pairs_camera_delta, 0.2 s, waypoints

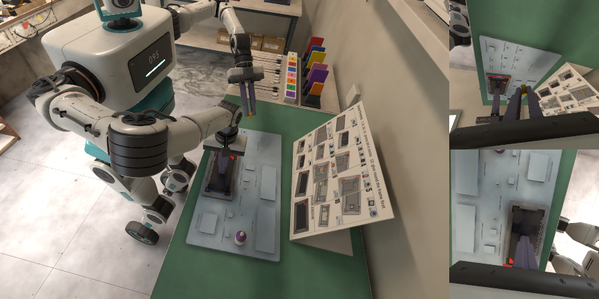R -8 70 801, -7 64 76, -98 -17 6, 0. L 97 -140 859, 13 98 11, 97 -16 21, 16. Base. Camera 1505, 6 -64 -77

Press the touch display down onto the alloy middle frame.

R: position x=+0 y=+3 z=+4 rotation rx=+0.0 ry=-0.1 rz=+0.1 | L: position x=+1 y=+1 z=+0 grip=-6 | base forward=+0 left=+0 turn_left=+0.0
